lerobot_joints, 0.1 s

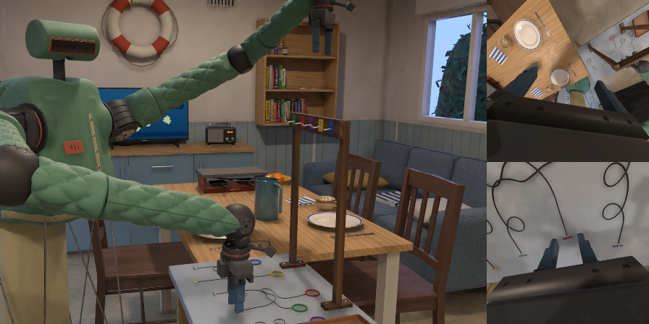R joints 88 38 -106 96 -94 73 -169, 803 -152 783, 0 0 -100, 75 -66 0, 37. L joints 127 45 -97 73 110 -115 31, 815 401 1427, 0 0 -100, 0 -100 0, 110. Torso joints 624. Camera 1318 -1124 1322, -45 88 -17, 89 46 1
{"right_j1.pos": 88.0, "right_j2.pos": 37.7, "right_j3.pos": -106.1, "right_j4.pos": 96.5, "right_j5.pos": -93.8, "right_j6.pos": 72.7, "right_j7.pos": -169.0, "right_grip.pos": 34, "left_j1.pos": 126.9, "left_j2.pos": 44.9, "left_j3.pos": -96.9, "left_j4.pos": 72.8, "left_j5.pos": 109.8, "left_j6.pos": -115.4, "left_j7.pos": 30.9, "left_grip.pos": 100, "t1.pos": 623.7}

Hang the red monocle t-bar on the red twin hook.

{"right_j1.pos": 87.7, "right_j2.pos": 37.6, "right_j3.pos": -106.2, "right_j4.pos": 96.2, "right_j5.pos": -94.1, "right_j6.pos": 72.4, "right_j7.pos": -169.2, "right_grip.pos": 34, "left_j1.pos": 126.9, "left_j2.pos": 44.9, "left_j3.pos": -96.9, "left_j4.pos": 72.8, "left_j5.pos": 109.8, "left_j6.pos": -115.4, "left_j7.pos": 30.8, "left_grip.pos": 100, "t1.pos": 623.7}
